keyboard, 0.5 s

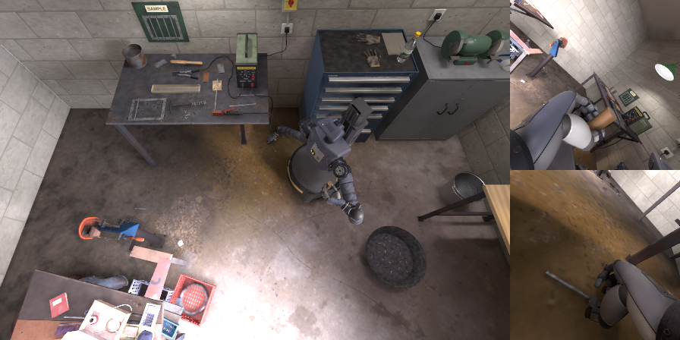R 149 2248 1329, 0 100 0, -90 0 -43, 8, tips 18 30 105, 18 62 107, 6 43 73, -10 40 65, -21 39 59. L 417 1357 509, -21 0 98, 98 0 21, 21, tips 15 -28 124, 21 -65 125, 4 -65 125, -12 -64 122, -27 -61 109. Base. Camera 2280, -1 91 41, 100 1 0

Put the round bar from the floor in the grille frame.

R> d1 f7 w1 q1 thumb 0 1 1 index 0 0 1 middle 0 0 1 ring 0 0 1 little 0 -1 0 L> x14
